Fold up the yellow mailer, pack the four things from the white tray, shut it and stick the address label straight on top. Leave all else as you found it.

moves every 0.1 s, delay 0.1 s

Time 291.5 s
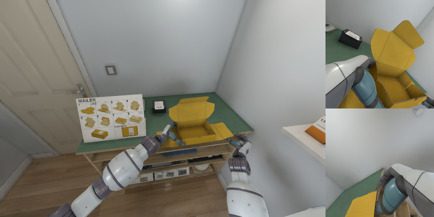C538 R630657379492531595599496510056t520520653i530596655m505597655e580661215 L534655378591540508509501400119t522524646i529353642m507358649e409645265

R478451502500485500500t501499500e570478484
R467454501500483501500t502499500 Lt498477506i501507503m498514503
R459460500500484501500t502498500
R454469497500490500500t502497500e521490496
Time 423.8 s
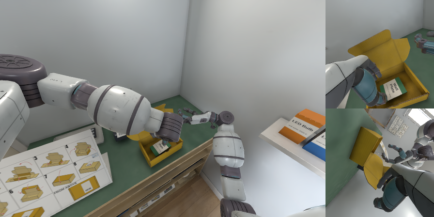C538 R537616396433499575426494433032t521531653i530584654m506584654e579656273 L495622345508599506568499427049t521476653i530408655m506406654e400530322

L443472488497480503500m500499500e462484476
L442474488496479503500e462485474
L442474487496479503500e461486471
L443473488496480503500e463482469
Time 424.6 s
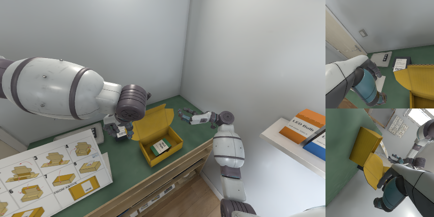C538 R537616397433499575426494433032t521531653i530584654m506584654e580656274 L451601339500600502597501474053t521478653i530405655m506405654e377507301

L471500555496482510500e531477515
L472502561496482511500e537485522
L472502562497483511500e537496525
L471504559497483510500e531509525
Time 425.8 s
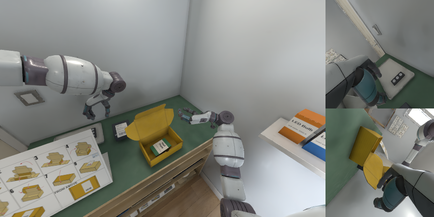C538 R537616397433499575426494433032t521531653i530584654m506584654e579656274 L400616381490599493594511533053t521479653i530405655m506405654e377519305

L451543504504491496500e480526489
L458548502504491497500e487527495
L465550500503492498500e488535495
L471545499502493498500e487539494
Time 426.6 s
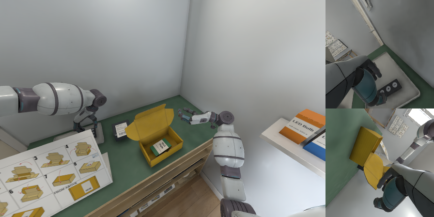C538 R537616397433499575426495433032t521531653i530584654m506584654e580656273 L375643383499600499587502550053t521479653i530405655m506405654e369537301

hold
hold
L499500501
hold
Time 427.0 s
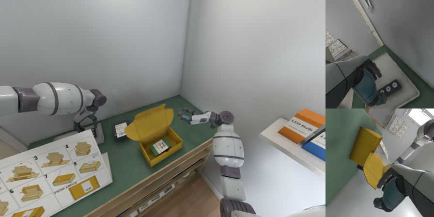C538 R537617397433499575426494433032t521531653i530584654m506584654e579656273 L375644382498600499587502549053t521479653i530405655m506405654e368538301

hold
hold
L498509504500499500500t500499500i500501500m500501500
L496518507500498500500
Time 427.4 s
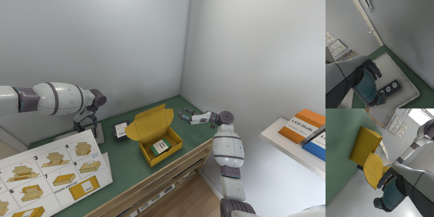C538 R536617397433499575426494433032t521531653i530584654m506584654e579656273 L375644383498600499587502549053t521479653i530405655m506405654e369538301

L496524506
L498523504
L500523501
L500521499e505510505
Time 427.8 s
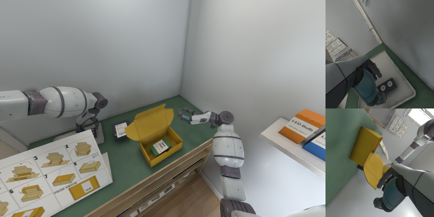C538 R537617397433499575426494433032t521531653i530584654m506584654e579656273 L374653384498600499586502551051t521478653i530406655m506406654e371545304

L500513499
L500505500
hold
hold
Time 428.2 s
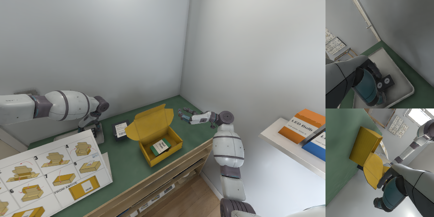C538 R536617397433499575426494433032t521531653i530584654m506584654e579656273 L374657385498600499586502551051t521477653i530406655m506406654e372546305

Lt500499500i500502500m500502500
Lt500496500i500505500m500505500
Li500505500m500505500
Lt500496500i500505500m500505500
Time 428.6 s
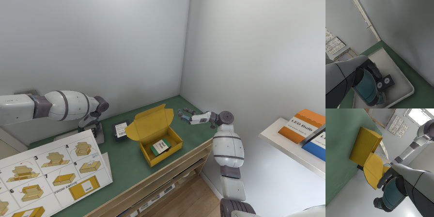C538 R536617397433499575426494433032t521531653i530584654m506584654e579656273 L374657385499600500586501551047t521477653i530409655m506409654e372546305

Lt500495500i500505500m500505500
Li500505500m500505500
Lt500495500i500505500m500505500
Lt500494500i500505500m500505500
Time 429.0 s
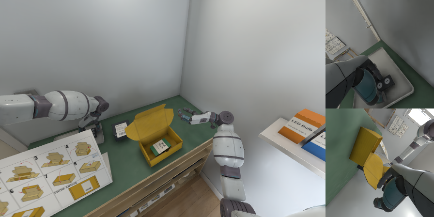C538 R536617397433499575426494433032t521531653i530584654m506584654e579656273 L374657385499600500586501551040t521475653i530415655m506415655e372546305

Lt500493500i500505500m500505500
Lt500497500i500506500m500505500
Lt500494499i500502499m500501499
Lt501489498i500504499m500501499
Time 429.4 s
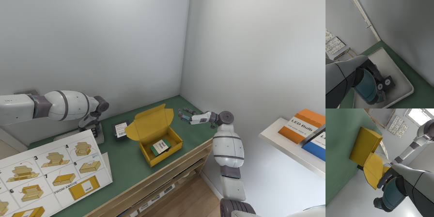C538 R536617397433499575426494433032t521531653i530584654m506584654e579656273 L374657385499600500586501551035t521476654i530420655m506420655e372546305

Lt501484497i500505498m500502499
Lt501484497i500506498m500503499
Lt501484497i500508498m500504499
hold
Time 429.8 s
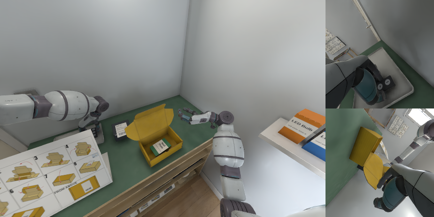C538 R536617397433499575426494433032t521531653i530584654m506584654e579656273 L374657385499600500586501551034t521473653i530420655m506419655e372546305

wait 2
L499495499
L499486499
L501474500
L504465500499501501500
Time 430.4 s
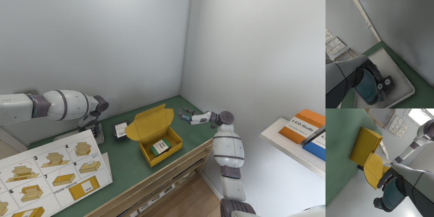C538 R537616397433499575426494433032t521531653i530584654m506584654e579656273 L374654384498600499586502551033t521473653i530420655m506419655e371543303

L512456500499503501500e499473498
L521448501498505502500e502467499
L529445500498507503500e505467501
L535448499497508503500e508470503
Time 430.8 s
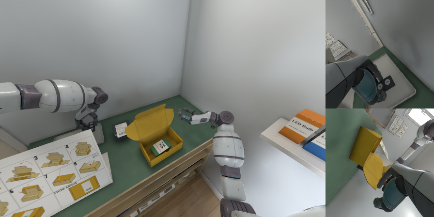C538 R537616397433499575426494433032t521531653i530584654m506584654e579656273 L380635384496600498588504546033t521473653i530420655m506419655e371531302

L542455498496509503500e513473507
L549462496495509504500e519477512
L555469494495509505500e524480515
L558471493495509506500e528481517
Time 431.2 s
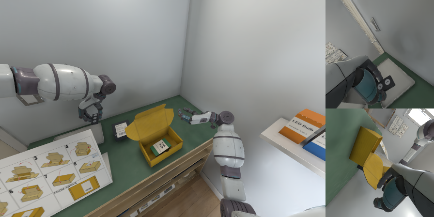C538 R537616396433499575426494433032t521531653i530584654m506584654e579656273 L397616383490599495593511535033t521473653i530420655m506419655e377521306

L559473492495509506500e532481519
L559474490495509505500e539470519
L555476484495509503500e535467513
L550478477497511501500e529462504
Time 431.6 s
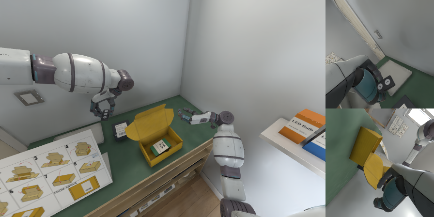C538 R537616396433499575426494433032t521531653i530584654m506584654e579656273 L421605379482598491596520521033t521473653i530420655m506419655e391509312

L541486464499513497500e512464492
L533492452501515494500e494471483
L527497443502516491500e478482477
L525499441502517490500e473489476
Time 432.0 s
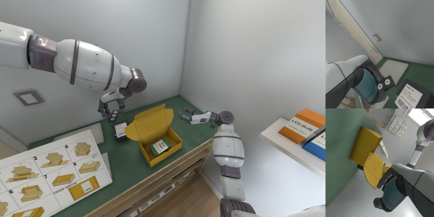C538 R536617397433499575426494433032t521531653i530584654m506584654e579656273 L437600364484599495599517502033t521473653i530420655m506419655e390498307

L526499442502517490500e476492478
L529500447502517490500e480495482
L535506460502517491500e493500494
L541513476502518493500e503512509
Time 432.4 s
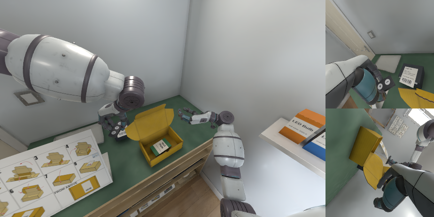C538 R537616396433499575426494433032t521531653i530584654m506584654e579656273 L449600341496600502598504478033t521473653i530420655m506419655e384495301

L549521494501519496500e518520525
L554527507501520497500e530521532
L557528514502520497500e538517532
L557528514503520497500e539517530
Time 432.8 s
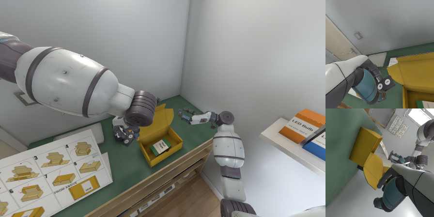C538 R537616397433499575426494434032t521531653i530584654m506584654e579656273 L469608340502600505588501453033t521473653i530420655m506419655e396502312

L557529512503520497500m500505498e539521529
L555528513503520497500e538521525
L548529517502520499500e533523521
L538533522500519501500e520537518
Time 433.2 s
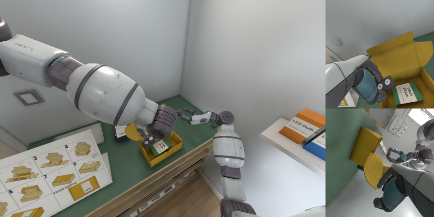C538 R536616397433499575426494434032t521531653i530584654m506584654e579656273 L492620345506600507572501430033t521473653i530420655m506419655e412510323

L522537526498515504500e506551516
L507535527497512506500e495556510
L499523519498507505500e492539505
hold
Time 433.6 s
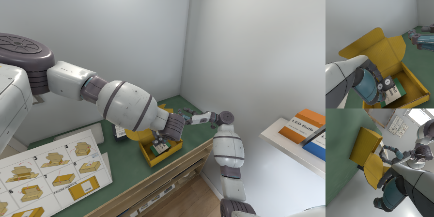C538 R537617396433499575426494434032t521531653i530584654m506584654e579656273 L499634355499600502556502417033t521473653i530420655m506419655e413529327

hold
hold
hold
hold
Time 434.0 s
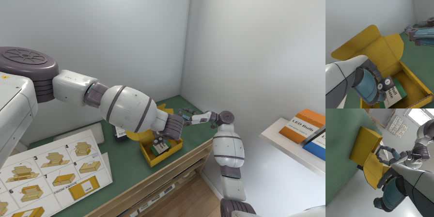C538 R537616397433499575426494433032t521531653i530584654m506584654e579656273 L499634356499600502555503417033t521473653i530420655m506419655e412529328

L500501501
L500501501
hold
hold
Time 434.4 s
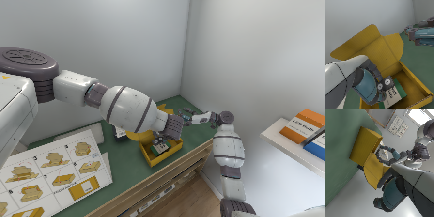C538 R537616396433499575426494433032t521531653i530584654m506584654e579656273 L499635356499600502555503417033t521473653i530420655m506419655e413530328

hold
hold
L500515500
L501528500
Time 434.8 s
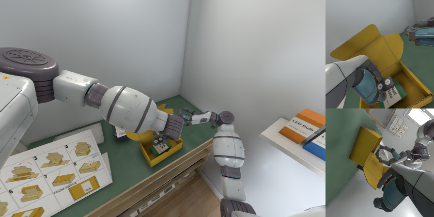C538 R537616397433499575426494433032t521531653i530584654m506584654e579656273 L499636356499600503555503417033t521473653i530420655m506419655e413531328

L501529499
L501518500e499520501
L500513500e495521499
L499513499e494522499
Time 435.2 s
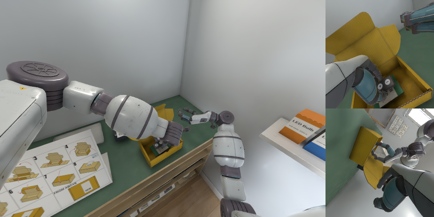C538 R537616397433499575426494433032t521531653i530584654m506584654e579656273 L499646356499600502555503417033t521473653i530420655m506419655e413540329

L500513500
L500511500
L501507500
L500502500
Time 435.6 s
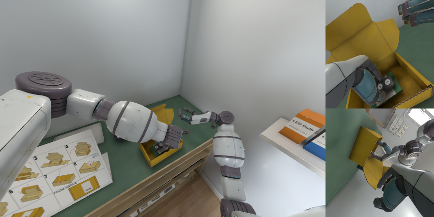C538 R537616396433499575426494433032t521531653i530584654m506584654e579656273 L499650356499600502555503417033t521473653i530420655m506419655e413545329

L500500500
hold
hold
hold
hold
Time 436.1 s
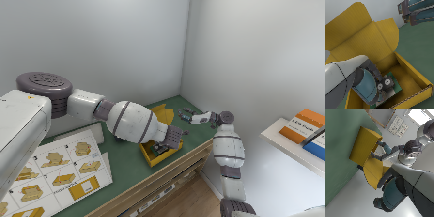C538 R537616397433499575426494433032t521531653i530584654m506584654e579656273 L499650356499600502555503417033t521473653i530420655m506419655e413545329

L500499499
hold
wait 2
Lt501489498i500507498m501504498
Lt500496500i500502500m500501500
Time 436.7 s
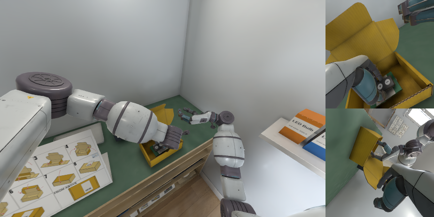C538 R537616397433499575426494433032t521531653i530584654m506584654e579656273 L499650355499600502555503417033t521473653i530420655m506419655e413545329

Lt500501500i500499500m500499500
hold
Li500499500m500499500
Lt500501500i500499500m500499500
Lt500503500i500497500m500497500
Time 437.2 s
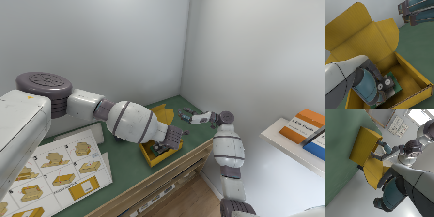C538 R537616397433499575426494433032t521531653i530584654m506584654e579656273 L499650355499600502555503417037t521475654i530418655m506418655e413545329

Lt500504500i500493500m500493500
Lt500502500i500493500
Lt500499500
Lt500497500
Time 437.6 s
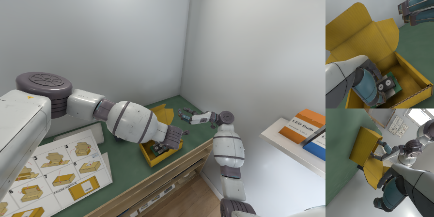C538 R537616397433499575426494433032t521531653i530584654m506584654e579656273 L499650355499600502555503417047t521478654i530411655m506411655e413545329

Lt500496500
hold
hold
L501487499
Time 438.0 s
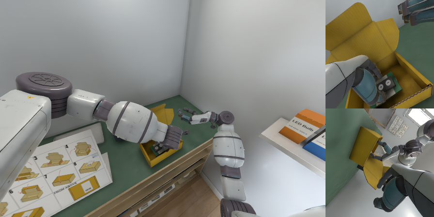C538 R537616397433499575426494433032t521531653i530584654m506584654e579656273 L499650355499600502555503417044t521474654i530410655m506411655e413545329

L502475498
L502467498e496478498
L501470496499501500500e496478497
L499477496498507500500e491480495
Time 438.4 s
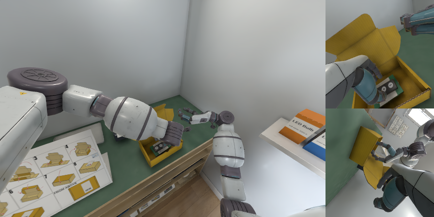C538 R537616397433499575426494433032t521531653i530584654m506584654e579656273 L500640355499600503555503417043t521474654i530410655m506411655e411538328

L495486495497514501500e484482492
L491490494496522502500e475481488
L489487492495527502500e468477483
L488485491494529501500e464475479
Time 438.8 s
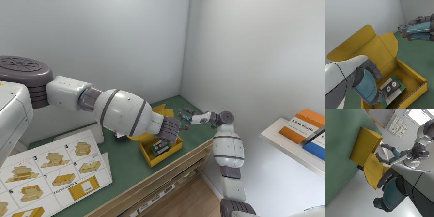C538 R537616397433499575426494433032t521531653i530584654m506584654e579656273 L498634352497600499535500406043t521474654i530410655m506411655e402530323

L488485490494530501500e464476477
L488485490494530501500e465477476
L488484490494530501500e467478475
L488485491494530501500e469478474
